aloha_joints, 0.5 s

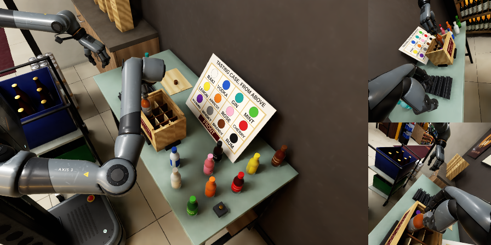R joints 61 47 -43 101 95 -74 -27, 568 -27 244, 1 3 -100, 8 100 3, 11, tips 17 31 123, 24 58 125, 6 59 125, -13 42 57. L joints 19 104 -19 123 114 -47 -20, 501 303 224, 0 0 -100, -67 75 0, 34, tips 17 -21 123, 26 -72 124, 6 -72 124, -13 -40 66. Torso joints 656. Base. Camera 314 -704 911, 35 53 -77, 83 -56 -1
[0.339, 1.812, -0.337, 2.148, 1.986, -0.814, -0.354, 0.36, 0.017, -0.021, 0.123, 0.026, -0.072, 0.124, 0.006, -0.072, 0.124, -0.013, -0.040, 0.066, 1.072, 0.821, -0.747, 1.759, 1.660, -1.298, -0.464, 0.11, 0.017, 0.031, 0.123, 0.024, 0.058, 0.125, 0.006, 0.059, 0.125, -0.013, 0.042, 0.057, 0.656, 0.000, 0.000, 0.000]

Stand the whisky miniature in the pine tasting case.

[0.339, 1.813, -0.337, 2.149, 1.986, -0.813, -0.355, 0.36, 0.017, -0.022, 0.123, 0.026, -0.072, 0.124, 0.006, -0.072, 0.124, -0.013, -0.040, 0.066, 0.988, 0.795, -0.799, 1.753, 1.589, -1.228, -0.510, 0.00, 0.019, 0.051, 0.116, 0.024, 0.048, 0.121, 0.006, 0.049, 0.120, -0.013, 0.041, 0.057, 0.656, 0.000, 0.000, 0.000]
